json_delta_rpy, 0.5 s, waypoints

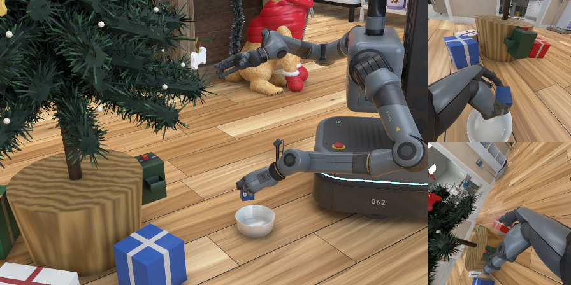R 573 -46 492, 40 91 -14, 86 -42 -29, 96, tips 17 -13 122, 29 106 124, 6 107 125, -18 107 121. L 447 310 166, 37 -56 -74, -78 -62 8, 24, tips 17 -19 124, 26 -74 125, 6 -45 63, -14 -42 57. Camera 201 1793 1030, 21 -88 -42, -98 -22 -4

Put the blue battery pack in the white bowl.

{"right": {"position": {"x": 0.0, "y": -0.1, "z": 0.5}, "rotation": {"roll": 0.0, "pitch": -0.1, "yaw": 0.0}}, "left": {"position": {"x": -30.9, "y": -6.0, "z": -34.0}, "rotation": {"roll": 0.2, "pitch": -0.1, "yaw": -2.4}, "grip": 0.09, "thumb": {"thumb_x": 8.3, "thumb_y": -41.3, "thumb_z": -15.2}, "index": {"index_x": -4.0, "index_y": 41.8, "index_z": -18.9}, "middle": {"middle_x": 0.0, "middle_y": -0.2, "middle_z": 0.5}, "ring": {"ring_x": 0.1, "ring_y": 0.0, "ring_z": -0.1}}}
